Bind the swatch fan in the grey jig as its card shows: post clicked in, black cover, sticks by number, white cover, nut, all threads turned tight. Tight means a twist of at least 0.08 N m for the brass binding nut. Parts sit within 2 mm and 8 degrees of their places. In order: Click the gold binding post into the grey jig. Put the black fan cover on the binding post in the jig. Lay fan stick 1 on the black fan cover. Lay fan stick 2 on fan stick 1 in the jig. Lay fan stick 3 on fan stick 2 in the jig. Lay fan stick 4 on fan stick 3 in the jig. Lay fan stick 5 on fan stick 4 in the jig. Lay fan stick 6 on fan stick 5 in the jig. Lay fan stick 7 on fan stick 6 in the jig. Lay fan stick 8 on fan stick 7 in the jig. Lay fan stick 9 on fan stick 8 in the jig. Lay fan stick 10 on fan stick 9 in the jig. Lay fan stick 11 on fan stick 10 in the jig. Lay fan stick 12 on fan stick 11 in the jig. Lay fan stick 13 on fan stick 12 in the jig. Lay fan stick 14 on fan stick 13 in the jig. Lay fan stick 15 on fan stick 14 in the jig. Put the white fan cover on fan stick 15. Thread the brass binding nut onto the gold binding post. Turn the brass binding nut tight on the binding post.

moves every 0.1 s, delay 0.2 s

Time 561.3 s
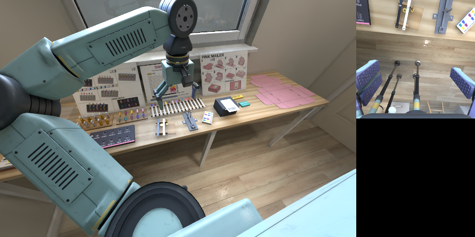C548 R497569336500600500594500535120e424533289

hold
B501497500
B505490500
B510481500
B515473500
B518467500
B518465500
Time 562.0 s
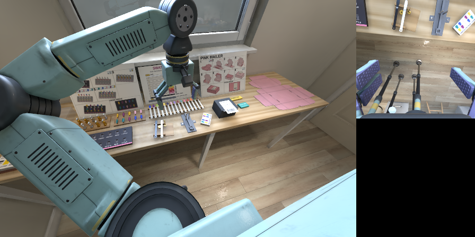C547 R503571339500600500594500535120e430535292

B517466501
B515472501
B512479500
B507488500
hold
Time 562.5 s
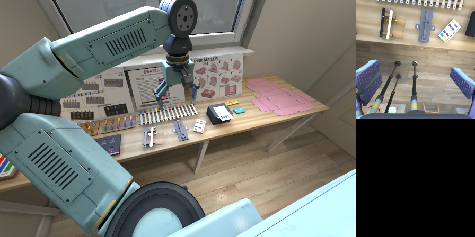C548 R500572339500600500593500536120e426536290

hold
hold
hold
hold
hold
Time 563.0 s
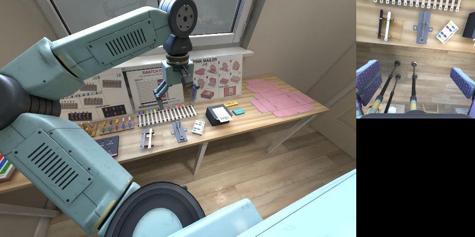C548 R500572338500600500593500536120e427536290

R500505498503501501500
R500511495506501502500
R499517492509502503500
R499522490512503504500
R499525489514503505500
R499527489515503505500
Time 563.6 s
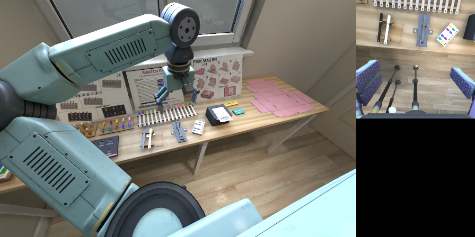C548 R500575336497600508594500534120e425535288

R499526489514503504500e489512492
R499523489512503503500e490519499
R500517492510502503500e493514501
R500511495507501502500e497506499
Re499502499
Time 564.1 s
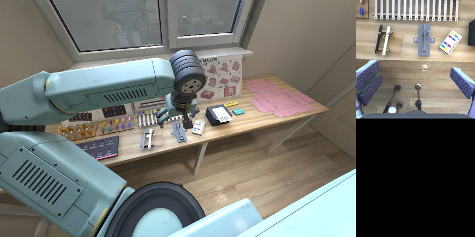C548 R499589330490594533596500529120e419541283

hold
R500500500
hold
R499501501499501500460
R492506505498502500460
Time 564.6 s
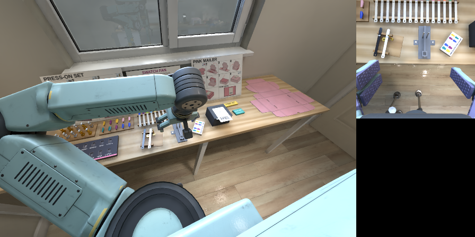C548 R499591329489591539596499528120e419542283

R485511511496504500460
R476517518493507500460
R468523523490509500460
R462527526489511499460
R461528527488511499460
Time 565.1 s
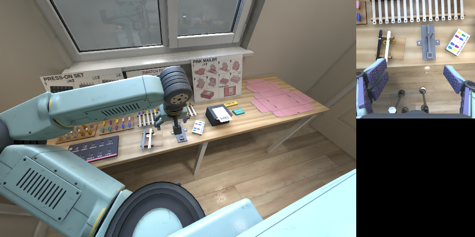C548 R490598336493595530598502518093e413553279

R461529528488511500460
R463530527488512500460
R467531523489511500460
R472532520490510500466
R482528513492509500500
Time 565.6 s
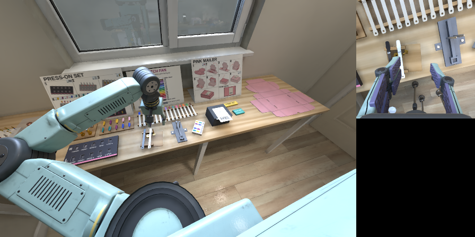C548 R470614349499600509600501497047e410567278

R492521506494506500500
R497511502
hold
hold
hold
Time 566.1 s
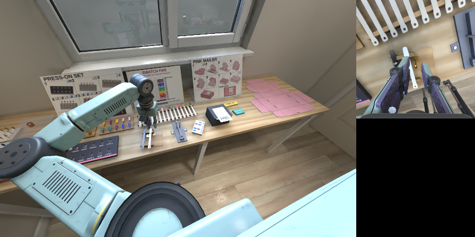C548 R465623353500600500599500488022e411571281

R500507499
R500515499
R500519499
R501515500
R500509500
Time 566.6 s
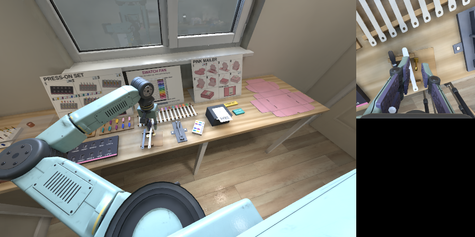C548 R465628353500600500599500488022e411573281

R500503500
hold
hold
R500500500500499500478
hold
R500500500500500500500
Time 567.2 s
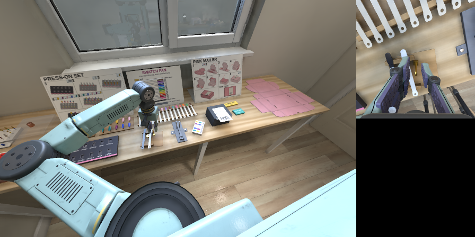C548 R465631353500600500599500489021e411574281

hold
hold
hold
hold
hold
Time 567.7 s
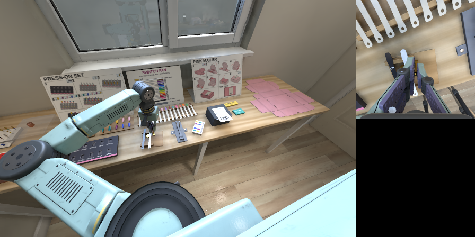C548 R465631353500600500599500489004e411574281

R500495500
R500486500
R505481499500499500500
R513483498500497500500
R526488496500493500500
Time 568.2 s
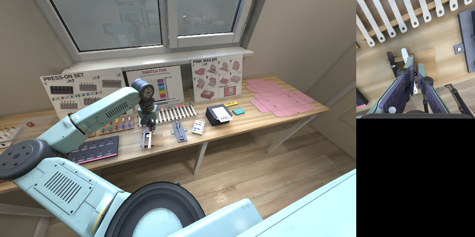C548 R465627353500600500599500489004e411573280

R540494494500489500500
R550498492500487500500
R553500492500486500500
R552501492500486499500e521497533
R549502492500487499500e522499532
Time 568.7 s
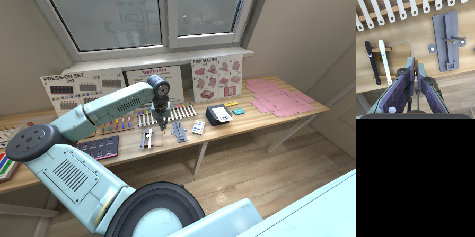C548 R484623350499600500600501506004e415569289

R541504493500489499500e520500527
R526506496500491499500
R514506498500494499500
hold
hold
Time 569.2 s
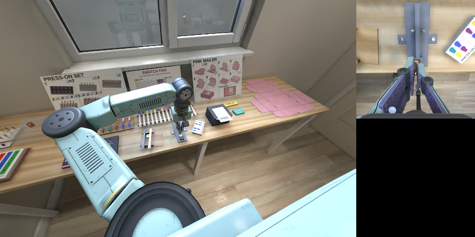C548 R504625347500600500596500527004e425568304

hold
hold
R500501500
R500502499
R500502499
R500503500
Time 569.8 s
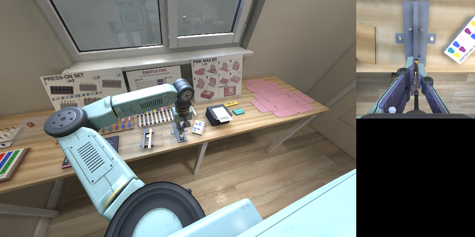C548 R505625347500600500596500527004e425568304

R500504500
R500504500
hold
hold
R500500500
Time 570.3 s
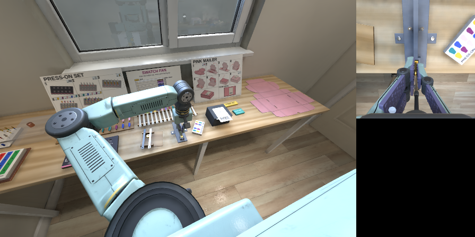C548 R505627347500600500596500527004e425569304

hold
R500501500
R500506500
R500510500
R500509500
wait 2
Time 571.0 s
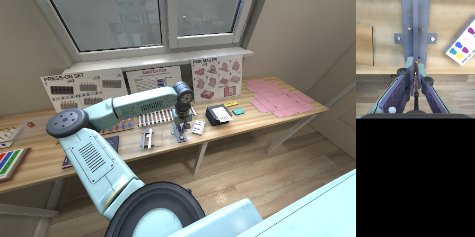C548 R505629347500600500596500527004e425569305

hold
R500502500
R500498500
R500497500
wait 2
R500500500
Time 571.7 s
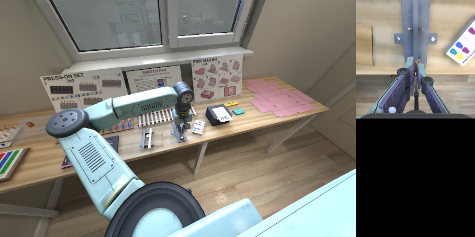C548 R505628346500600500596500527004e425569304

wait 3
R500500500500500500510
R500500500500500500508
hold
hold
R500496500
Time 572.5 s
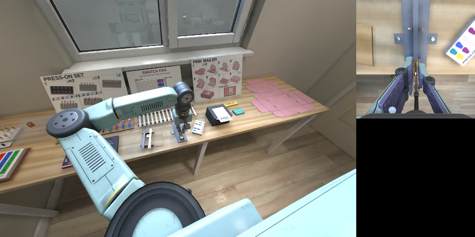C548 R505629347500600500596500527014e425569305

R500486499
R495479499
R484478498500501500500
R471483497499502500500
R460492495499503500500
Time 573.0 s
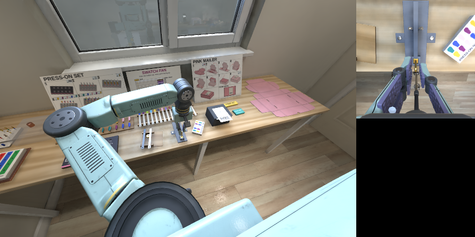C548 R504623346500600501596500527014e424567304

R451498494500504500500
R448500494500504500500
R447500494500504501500
R448500494500504501500
R449503494500503500500
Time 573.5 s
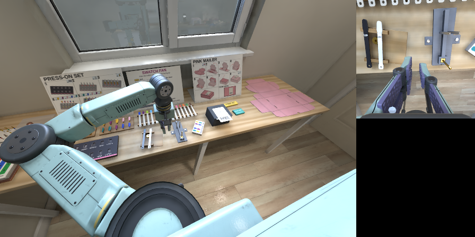C548 R480619343501600500598499521014e411568281

R450509494500504500500
R456517494499504501500
R470527496499504501500
R484531499500503501500
R494527500500502501500
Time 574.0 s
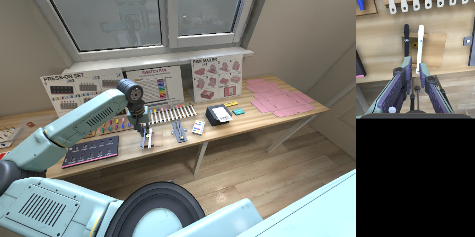C548 R456623340501600500599499514014e406572265

R499518500500502501500
R501508500e500509500
Re500506500
R500500500
hold
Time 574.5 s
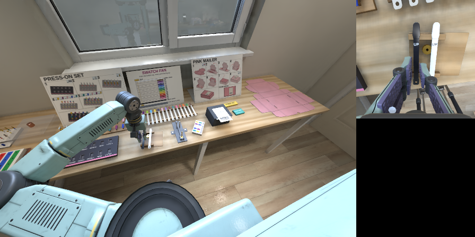C548 R452634340500600500600500510014e406579263

R500501500
R501505500
R501509501
R500510501
R499507500
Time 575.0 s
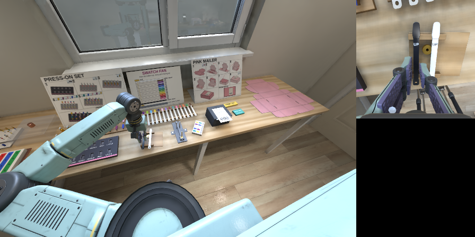C548 R452636340499600500600501510014e406580263

R500504499
hold
R500500500
hold
hold
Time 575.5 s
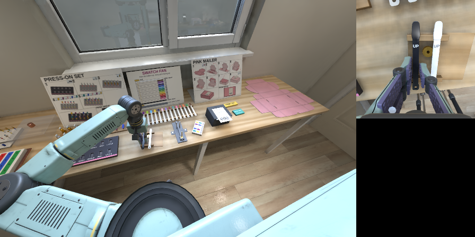C548 R452639340499600500600501510014e406581263

R500500500500499499493
hold
R500500500501500500500
hold
hold
hold
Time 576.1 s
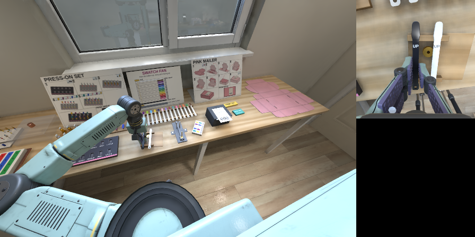C548 R452639340500600500599500510011e406582262

hold
R500493500
R500483500500499500500
R501471501500498500500
R504462501499497500500
R514464504499497500500
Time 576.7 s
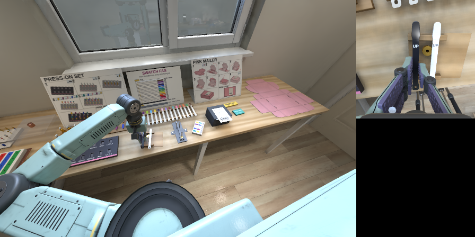C548 R452634340500600501599500511010e406578262

R525471508500497500500
R537484512500497500500
R546494515500496500500
R549499516500496500500
R549500516500496499500
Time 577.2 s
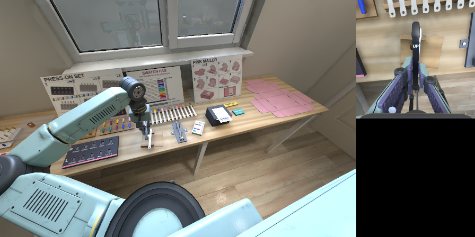C548 R464620344500600500599500517010e409569276

R549500515500497499500
R549501515500497499500
R547502515501497500500
R542505514501497500500
R531508509501497499500
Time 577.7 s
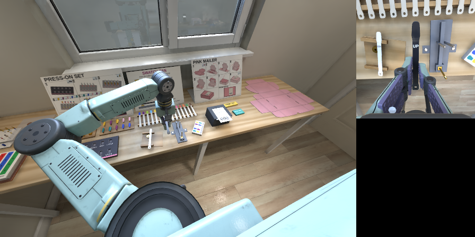C548 R491620352500600499597500524010e421566299

R518511505500498499500
R506508502
R501503501
hold
hold
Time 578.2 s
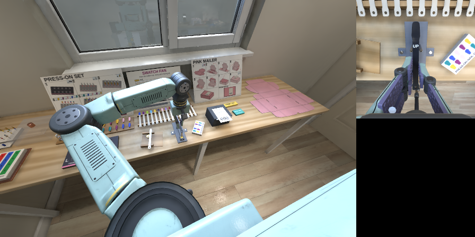C548 R502624356500600500596500527010e427568307

R500501500
R500504500
R500508500
R500513500
R500520500
R500526500
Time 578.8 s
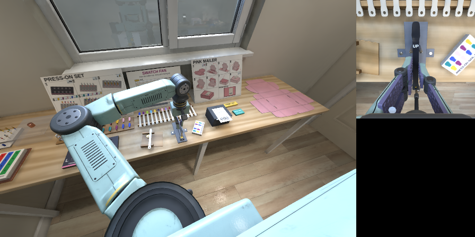C548 R502626356500600500596500527010e427569307

R500526500
R500518500
R500509500
hold
hold
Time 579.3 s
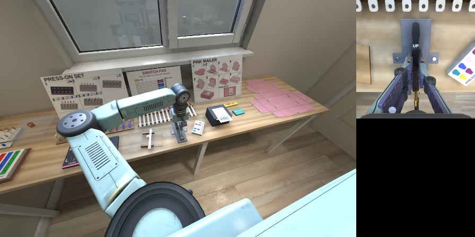C548 R502636356500600500596500527010e426574307

hold
R500501500499500500510
R500501500499500500504
R500499500
R500491500
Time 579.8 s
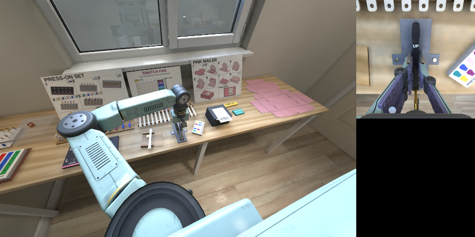C548 R502637356500600501596500527010e426574307

R500482500
R500473500e501490500
R498468502
R492471509
R485479518
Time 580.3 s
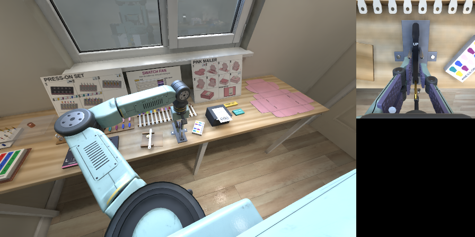C548 R502629356500600500596500527014e426570307

R478490528
R471496536
R469500538
R468502539
R469507538
